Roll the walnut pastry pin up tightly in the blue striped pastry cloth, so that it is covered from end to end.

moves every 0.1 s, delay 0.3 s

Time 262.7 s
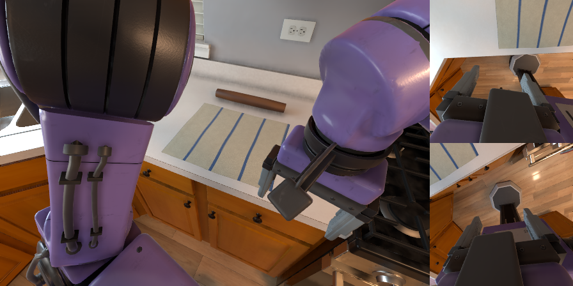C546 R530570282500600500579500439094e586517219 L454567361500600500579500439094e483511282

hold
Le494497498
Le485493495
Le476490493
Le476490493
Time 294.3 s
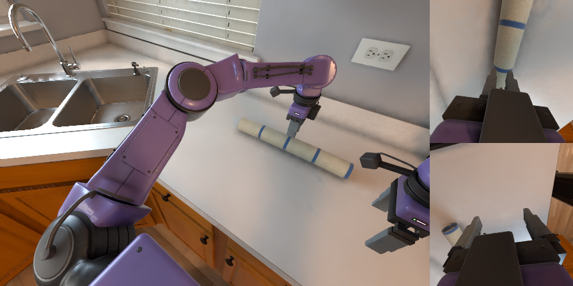C546 R585603288500600500440500420094e604528209 L564608368505600506440508421040e485546329

L433490496497500502513
L432490495
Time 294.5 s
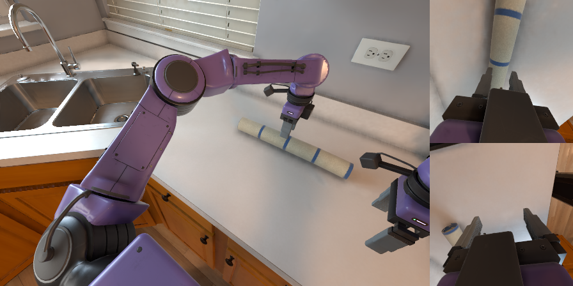C546 R585603288500600500440500420094e604528209 L556607368505600506440508421053e477543331

L431490495497500503512e436493500
L431490495e436499498
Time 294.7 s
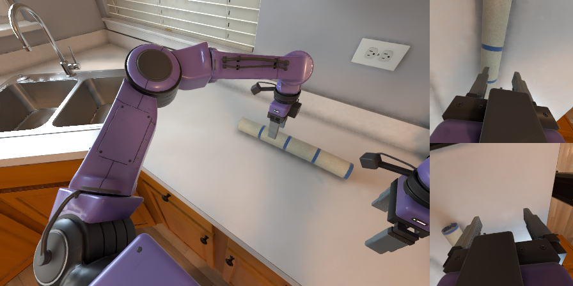C546 R586603288500600500440500420094e605528209 L545605367505600505440507421066e466540333

L431490496497500503512
L433491496497500503500
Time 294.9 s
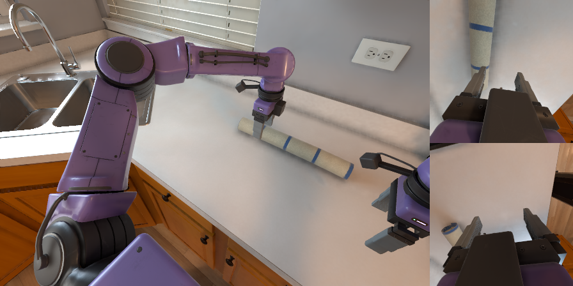C546 R585603288500600500440500420094e605528209 L533604366504600504440505421078e454538333

L437491496497500502504
L450493496498500502500
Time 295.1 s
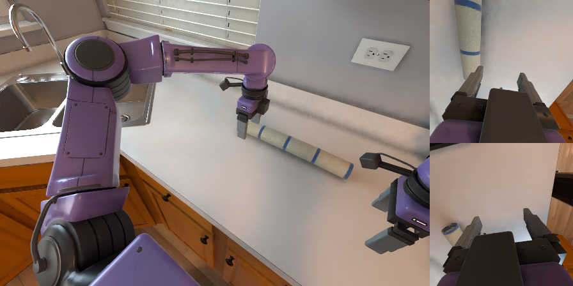C546 R585603288500600500440500420094e605528209 L521602365503600503440504420090e442539332

L465495498498500502500
L481497499
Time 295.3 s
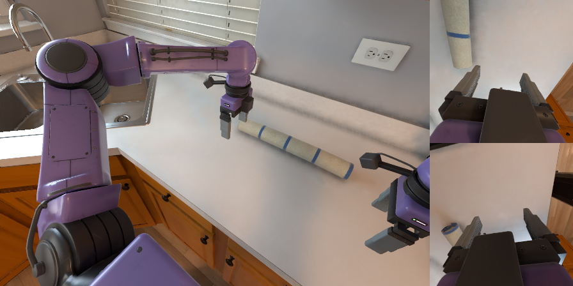C546 R586603288500600500440500420094e605528209 L510600365502600501439502420094e433540330

hold
hold
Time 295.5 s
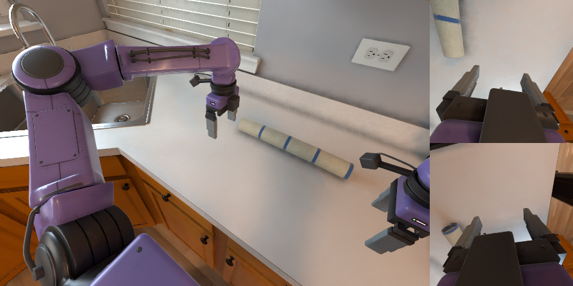C546 R586603288500600500440500420094e605528209 L502599364501600500439501420094e426542329

hold
hold
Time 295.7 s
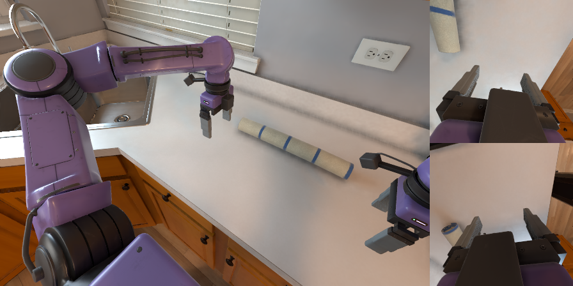C546 R585603288500600500440500420094e605528209 L501599364500600500439500420094e425542328

hold
hold
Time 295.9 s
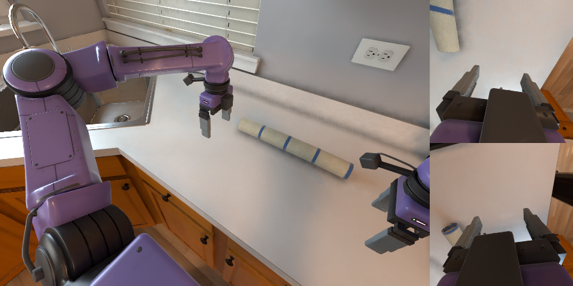C546 R585603288500600500440500420094e604528209 L501599364500600500439500420094e425542328

hold
hold
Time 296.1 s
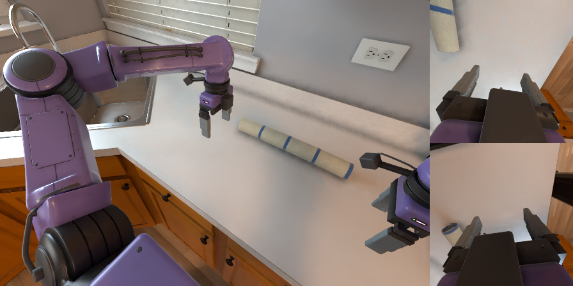C546 R585603288500600500440500420094e605528209 L501599364500600500439500420094e425542328

hold
hold
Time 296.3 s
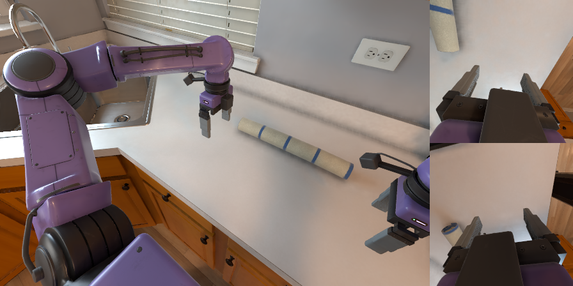C546 R585603288500600500440500420094e604528209 L501599364500600500439500420094e425542328

hold
hold
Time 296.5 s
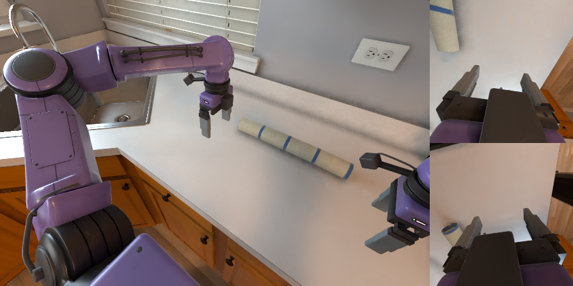C546 R585603288500600500440500420094e605528209 L501599364500600500439500420094e425542328

done
